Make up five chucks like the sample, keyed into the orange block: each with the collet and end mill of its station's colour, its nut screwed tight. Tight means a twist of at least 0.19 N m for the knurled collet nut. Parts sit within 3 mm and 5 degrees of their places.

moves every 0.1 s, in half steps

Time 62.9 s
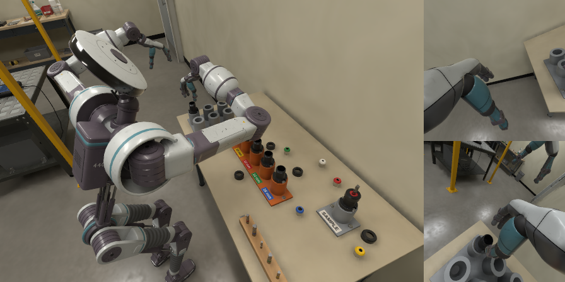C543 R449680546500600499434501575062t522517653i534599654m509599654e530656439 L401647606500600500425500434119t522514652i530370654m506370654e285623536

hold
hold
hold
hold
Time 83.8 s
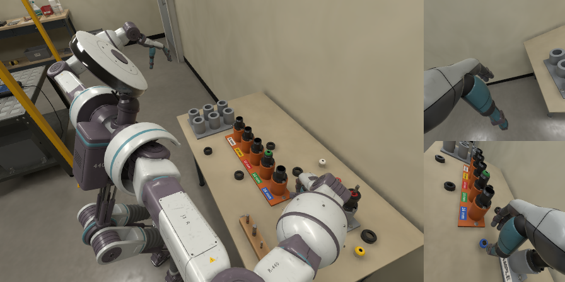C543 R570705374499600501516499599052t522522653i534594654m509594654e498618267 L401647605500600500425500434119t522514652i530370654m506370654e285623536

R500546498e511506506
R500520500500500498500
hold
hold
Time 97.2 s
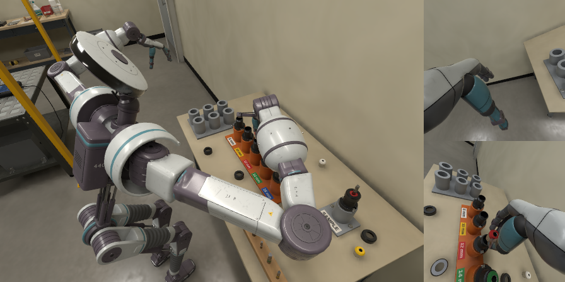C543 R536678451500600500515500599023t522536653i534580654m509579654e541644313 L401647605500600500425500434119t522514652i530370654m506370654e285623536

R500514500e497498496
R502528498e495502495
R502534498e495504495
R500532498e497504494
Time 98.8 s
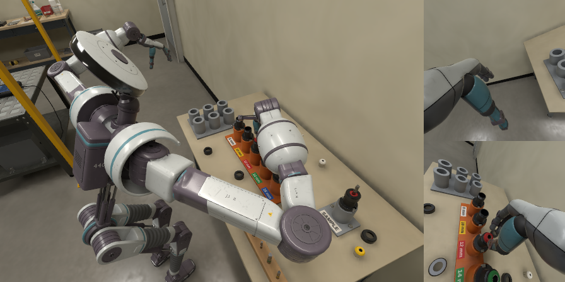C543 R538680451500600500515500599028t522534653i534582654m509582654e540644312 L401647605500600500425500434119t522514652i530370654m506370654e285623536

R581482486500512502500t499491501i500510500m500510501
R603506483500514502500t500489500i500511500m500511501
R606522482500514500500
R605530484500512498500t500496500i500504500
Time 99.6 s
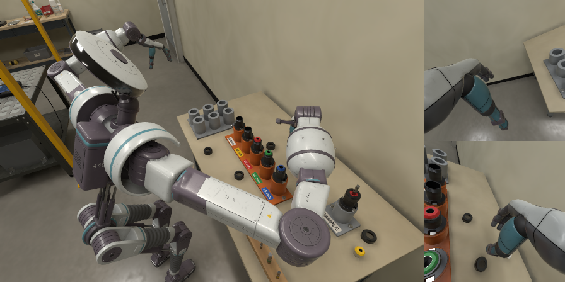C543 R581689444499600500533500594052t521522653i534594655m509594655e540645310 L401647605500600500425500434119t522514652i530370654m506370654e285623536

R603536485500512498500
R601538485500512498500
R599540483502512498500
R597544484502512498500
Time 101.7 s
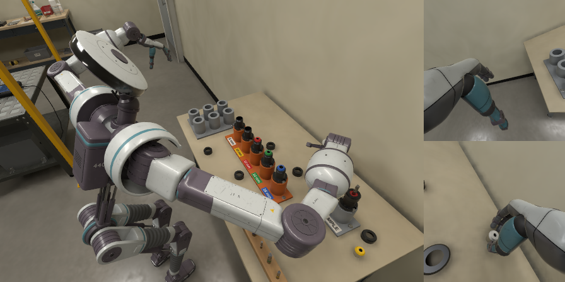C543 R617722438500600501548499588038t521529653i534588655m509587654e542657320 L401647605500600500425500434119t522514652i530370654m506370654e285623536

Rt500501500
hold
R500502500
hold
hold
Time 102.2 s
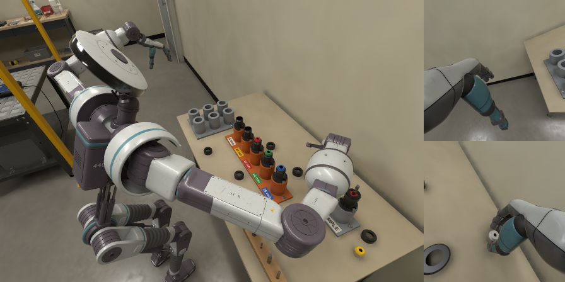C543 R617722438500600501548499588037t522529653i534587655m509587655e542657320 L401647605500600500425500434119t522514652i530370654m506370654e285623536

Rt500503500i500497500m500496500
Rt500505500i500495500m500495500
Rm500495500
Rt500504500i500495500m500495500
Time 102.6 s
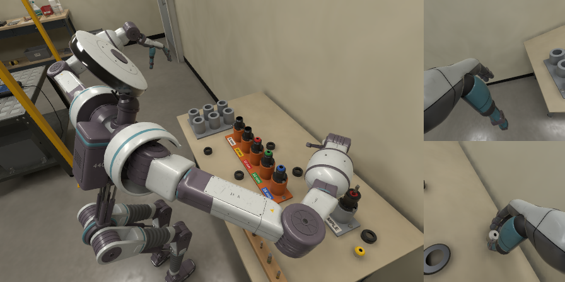C543 R616722438500600501548499588029t522533653i534582655m509582655e542657320 L401647605500600500425500434119t522514652i530370654m506370654e285623536

Rt500499500i500495500m500495500
Ri500495500m500498500
Ri500495500m500500499
Rt500502500i500499500m500499500
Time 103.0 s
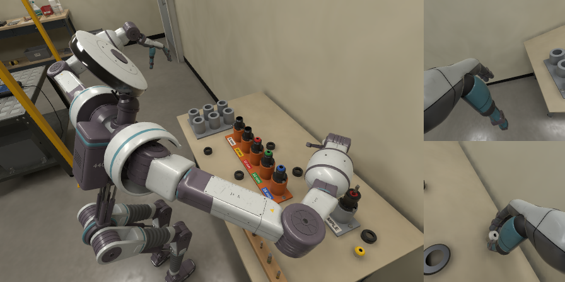C543 R616722438500600501548499588027t522531653i534578655m509580654e542657320 L401647605500600500425500434119t522514652i530370654m506370654e285623536

Rt500508499i499499499m500496499
Rt501512498i499497499m500494499
Rt501509498m500496499
R500498500t500509498i500496499m500495498
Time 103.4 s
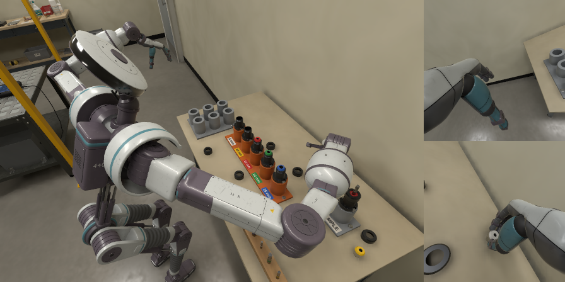C543 R616722438501600501548499588024t522534653i533578655m509579655e542657320 L401647605500600500425500434119t522514652i530370654m506370654e285623536

R498488502
R494468503
R478448514t500509498i499496499
R454436528e503476495
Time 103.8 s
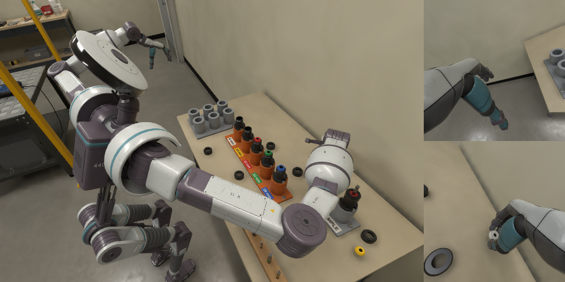C543 R613715440501600501548499588024t522534653i534578655m509578655e542655319 L401647605500600500425500434119t522514652i530370654m506370654e285623536

R430438542t500511498i499495499
R419444550t500512497i499495498m499494498
R416452555500500502500i499494498
R414456555
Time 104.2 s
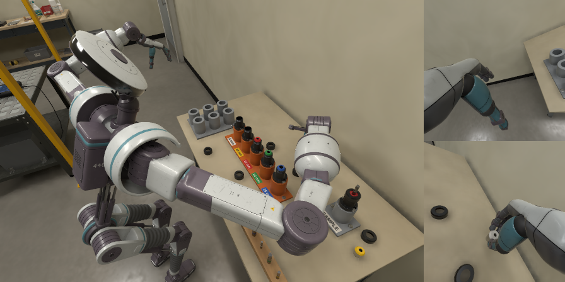C543 R597704450501600501548499588023t522534653i534578654m509578655e543652320 L401647605500600500425500434119t522514652i530370654m506370654e285623536

R412460553e509494519
R412460553e512492524
R412460553
R412462555
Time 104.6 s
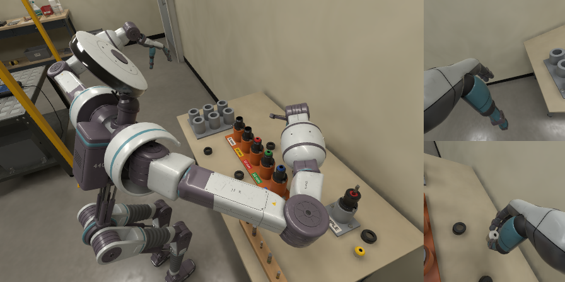C543 R578696461500600501548499588023t522534653i534578654m509578655e545651324 L401647605500600500425500434119t522514652i530370654m506370654e285623536

R412462555
R412460555
R412460555e517500552
R410462556e518498558
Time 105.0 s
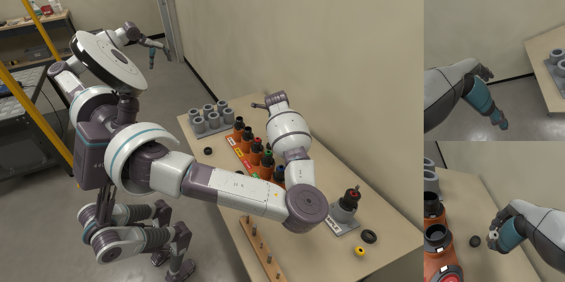C543 R560688473500600501548499588023t522534653i534578654m509578655e549652334 L401647605500600500425500434119t522514652i530370654m506370654e285623536

R412462553e517500566
R412464553e518498568
R412462555
R410462556
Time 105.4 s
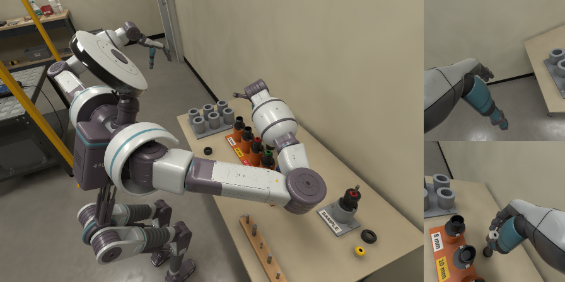C543 R541680484500600501548499588023t522534653i534578654m509578655e552652348 L401647605500600500425500434119t522514652i530370654m506370654e285623536

R410466556
R408470556
R415484551e504496586
R430504542e501502567
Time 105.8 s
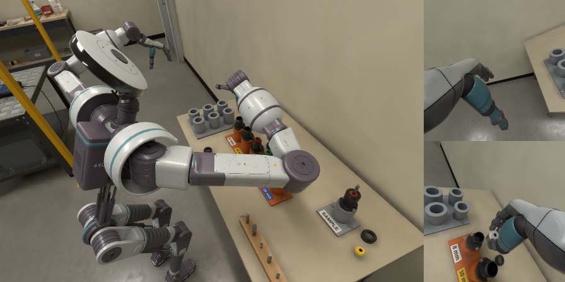C543 R523676495500600500548499588023t522534653i534578654m509578655e554652367 L401647606500600500425500433119t522514652i530370654m506370654e285623536

R454516526
R480512512
R496506503
hold
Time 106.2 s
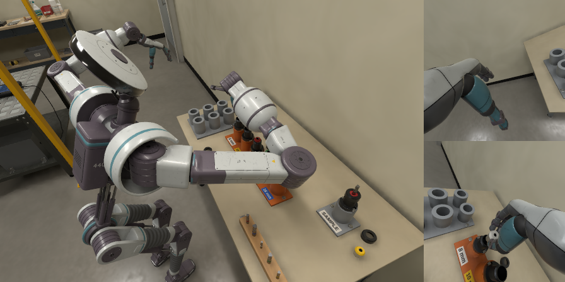C543 R519678498500600500548500588023t522534653i534578654m509578655e554653373 L401647605500600500425500434119t522514652i530370654m506370654e285623536

hold
hold
R500514500
R502530498
R502536498
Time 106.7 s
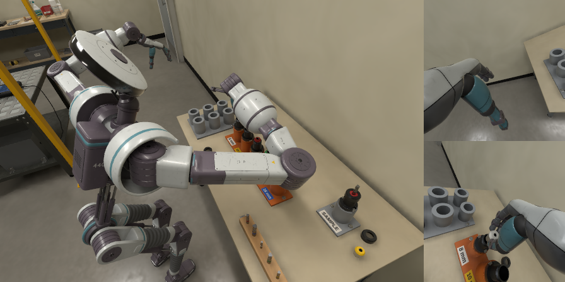C543 R519681498500600500548500588023t522534653i534578654m509578655e553655372 L401647605500600500425500434119t522514652i530370654m506370654e285623536

R502530500
R500526500
R498522500m500493497
hold
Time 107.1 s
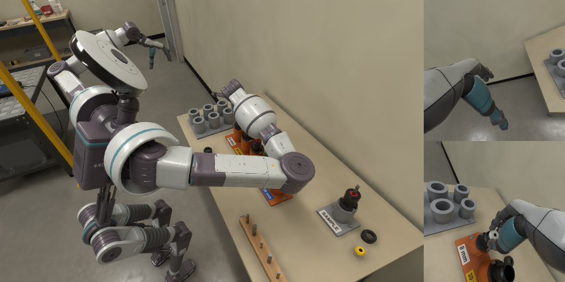C543 R519687498500600501548499588023t522534653i534578654m509579655e553659371 L401647605500600500425500434119t522514652i530370654m506370654e285623536

R498504500
hold
hold
Rt500509498i499496499m500495498
R500498498t500503499i500499499m500498499
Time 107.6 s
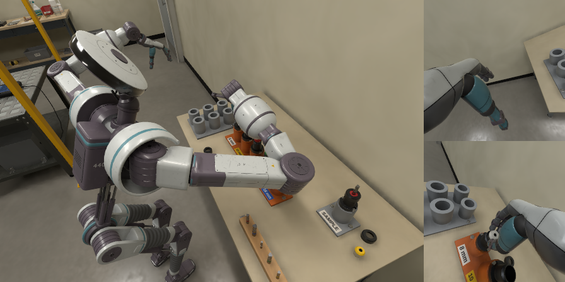C543 R519687498500600501548499588023t522534653i533578654m509579655e552659371 L401647605500600500425500434119t522514652i530370654m506370654e285623536

Rt500499500i500501500m500501500
R500492500
R500468498t500499500i500501500m500501500e506476501
R505444491500498500500t500499500i500503500m500503500
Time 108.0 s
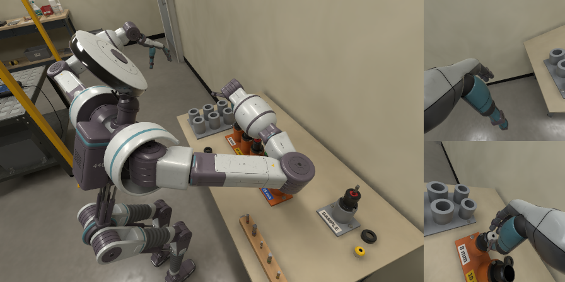C543 R519685498500600501548500588026t522533653i534579654m509580655e553657371 L401647605500600500425500434119t522514652i530370654m506370654e285623536

R522438462500496500500t500495500i500507500m500506500
R541448428498496500500t500492500i500509500m500509500
R553466406498496500500t500490500i500511500m500510500
R556478399500494502500i500509500m500508500e489476376
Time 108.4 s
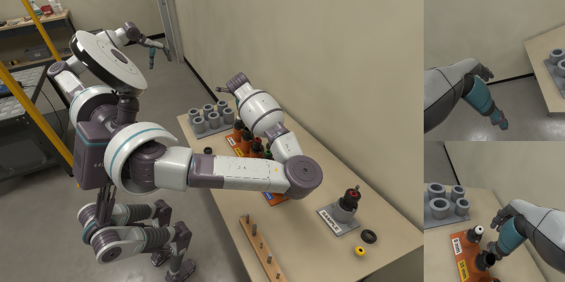C543 R526674485501600500545500589043t521526653i534589654m509589655e554651357 L401647605500600500425500434119t522514652i530370654m506370654e285623536

R556488399500494502500m500505500e482476367
R556490401500494500500i500502500e473476375
R556494401e467476374
R556494399498496500500e461472377
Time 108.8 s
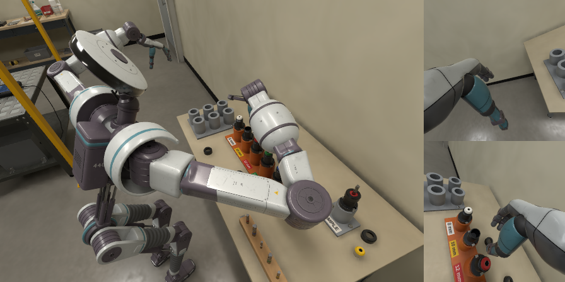C543 R537672464500600501542499591052t521522653i534594654m509594655e548646330 L401647605500600500425500434119t522514652i530370654m506370654e284623536

R556496399498496500500
R556494401500494502500
R554496402
R556494399500496500500
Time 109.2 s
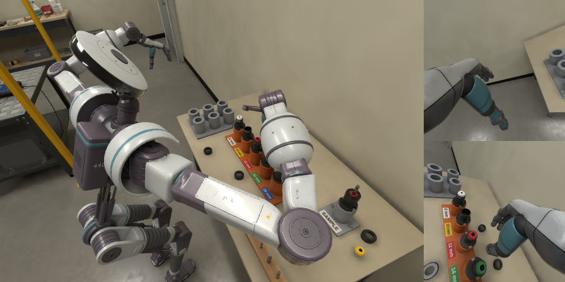C543 R549671443500600501538499592052t521522653i534594654m509594655e537640306 L401647605500600500425500434119t522514652i530370654m506370654e285623536

R554494400498496500500
R556494401498494500500
R556494401
R556496401500496500500
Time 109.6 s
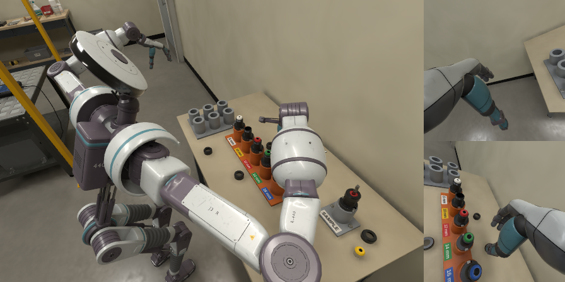C543 R561670422500600500535499594052t521522653i534594654m509594655e524632288 L401647605500600500425500434119t522514652i530370654m506370654e285623536

R554494402500496500500
R556494399498494500500
R556494399e450478456
R556496401500496502500e456482465
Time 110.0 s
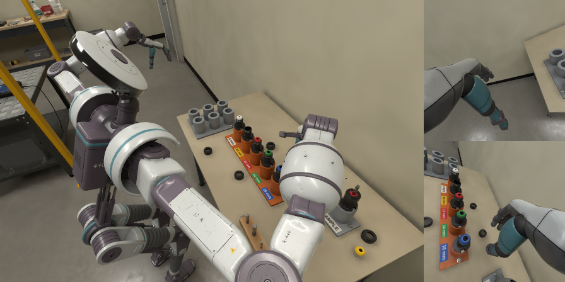C543 R572669401500600500532500595052t521522653i534594654m509594655e512625277 L401647605500600500425500434119t522514652i530370654m506370654e285623536

R554494402500496502500
R554496402498494500500
R554494402
R556496401498496500500
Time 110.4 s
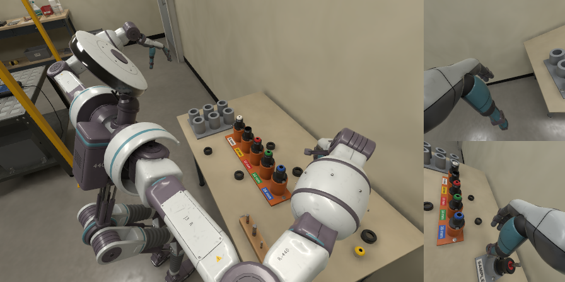C543 R584667381500600501528499596052t521522653i534594654m509594655e504621271 L401647605500600500425500434119t522514652i530370654m506370654e285623536

R556496401500496500500
R554496402500494500500
R554496400e493504495
R554500402498496500500e500510498
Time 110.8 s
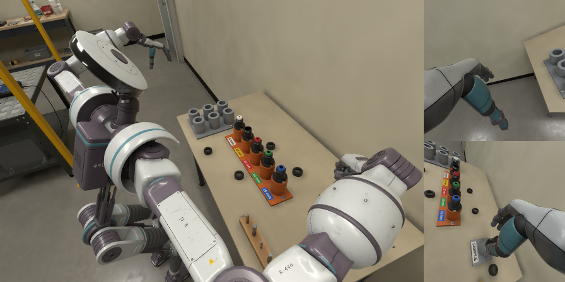C543 R595667360500600502525498597052t521522653i534594654m509594655e501620269 L401647605500600500425500434119t522514652i530370654m506370654e285623536

R555512404498494500500
R553526406498494500500
R548550413498496500500
R542568426498496500500
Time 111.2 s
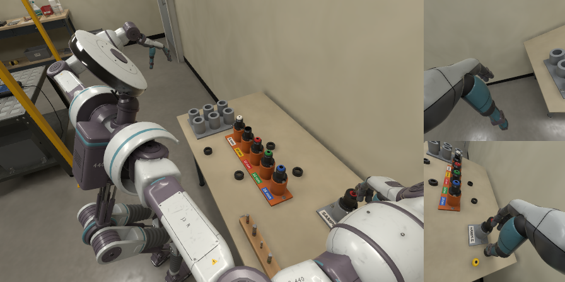C543 R606672340500600502521498598052t521522653i534594654m509594655e502621270 L401647605500600500425500434119t522514652i530370654m506370654e284623536

R531588444498494498500
R522602462498494498500
R512610478
R506610489498498500500
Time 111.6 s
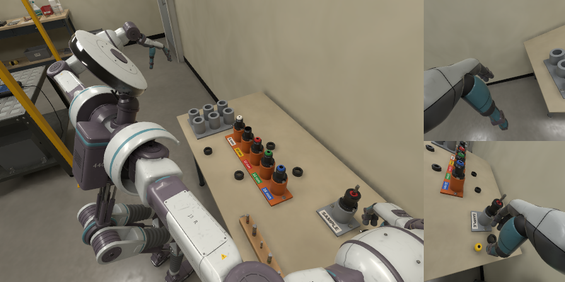C543 R611689331500600501517499598052t521522653i534594654m509594655e506623272 L401647605500600500425500434119t522514652i530370654m506370654e284623536

R502600498498496500500
R500582500
R498550500500498498500
R498522500
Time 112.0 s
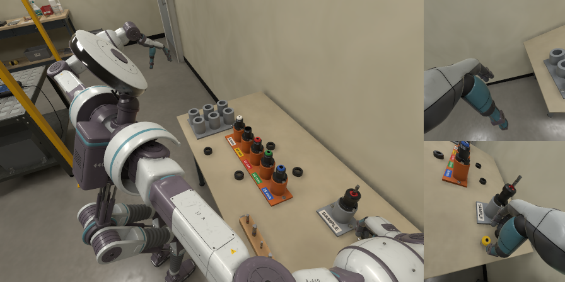C543 R612709330499600501515499599052t522522653i534594654m509594655e509625274 L401647605500600500425500434119t522514652i530370654m506370654e285623536

hold
hold
hold
hold
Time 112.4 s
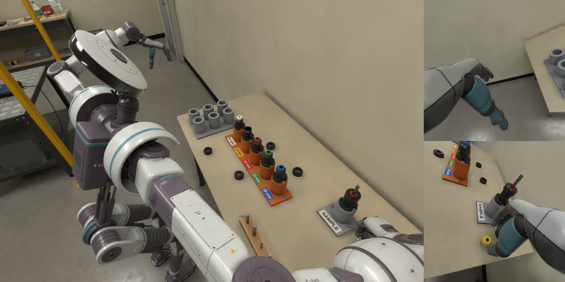C543 R611710330500600501515499599052t522522653i534594654m509594655e509625274 L401647605500600500425500434119t522514652i530370654m506370654e284623536

R500524500t500504500i500497500m500496500
R498548500t500506500i500496500m500495500
R498560500i500496500m500495500
R502552500t500504500i500496500m500496500
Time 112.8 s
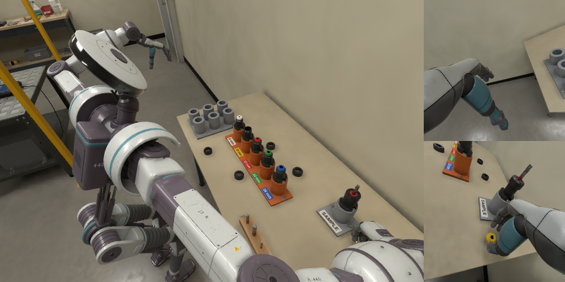C543 R611719330500600501515500599042t522527653i534590654m509589655e511627275 L401647605500600500425500434119t522514652i530370654m506370654e284623536

R500534500i500499500m500498499
R500514502t500506499i500497500m500497499
R498504500t500501500i500498500m500499500
Rt500503499m500498500
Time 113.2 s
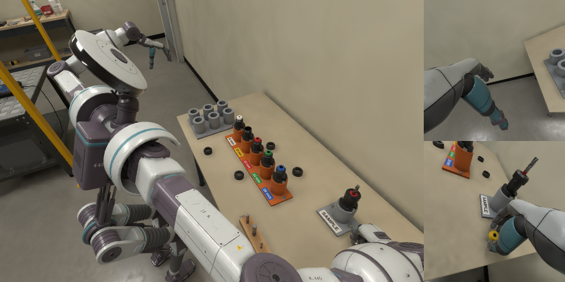C543 R611722331500600501515499599036t522531653i534587654m509586654e512628276 L401647605500600500425500434119t522514652i530370654m506370654e285623536

Rt500498500m500501500
Rm500501500
Rt500500501i500499500m500499500
Rt500503500i500496500m500496500
Rt500504500
Rt500505500i500496500m500496500
